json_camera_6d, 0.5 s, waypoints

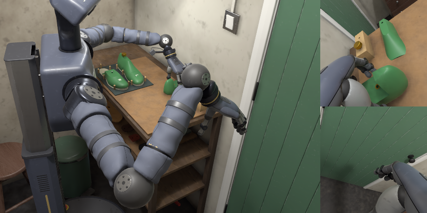R 177 67 981, -5 82 57, 96 -11 25, 96, tips 15 -12 123, 21 106 124, 4 106 125, -13 107 122, -28 104 102. L 74 -118 1707, -5 82 57, -65 -46 61, 66, tips 15 -6 125, 23 -87 126, 6 -86 125, -10 -40 66, -22 -39 59. Base. Camera 925, 5 -82 -57
{"right": {"position": [0.177, 0.067, 0.981], "rotation": [-0.267, -0.559, 0.785, 0.962, -0.113, 0.247], "gripper": 0.096, "thumb": [0.015, -0.012, 0.123], "index": [0.021, 0.106, 0.124], "middle": [0.004, 0.106, 0.125], "ring": [-0.013, 0.107, 0.122], "little": [-0.028, 0.104, 0.102]}, "left": {"position": [0.074, -0.118, 1.707], "rotation": [-0.761, 0.336, -0.555, -0.647, -0.459, 0.609], "gripper": 0.066, "thumb": [0.015, -0.006, 0.125], "index": [0.023, -0.087, 0.126], "middle": [0.006, -0.086, 0.125], "ring": [-0.010, -0.040, 0.066], "little": [-0.022, -0.039, 0.059]}, "base": [0.000, 0.000, 0.000]}

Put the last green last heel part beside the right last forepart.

{"right": {"position": [0.177, 0.067, 0.981], "rotation": [-0.267, -0.559, 0.785, 0.962, -0.113, 0.247], "gripper": 0.096, "thumb": [0.015, -0.012, 0.123], "index": [0.021, 0.106, 0.124], "middle": [0.004, 0.106, 0.125], "ring": [-0.013, 0.107, 0.122], "little": [-0.028, 0.104, 0.102]}, "left": {"position": [0.074, -0.106, 1.716], "rotation": [-0.757, 0.339, -0.559, -0.652, -0.456, 0.606], "gripper": 0.041, "thumb": [0.016, -0.027, 0.123], "index": [0.023, -0.075, 0.125], "middle": [0.006, -0.075, 0.124], "ring": [-0.010, -0.040, 0.063], "little": [-0.021, -0.039, 0.057]}, "base": [0.000, 0.000, 0.000]}
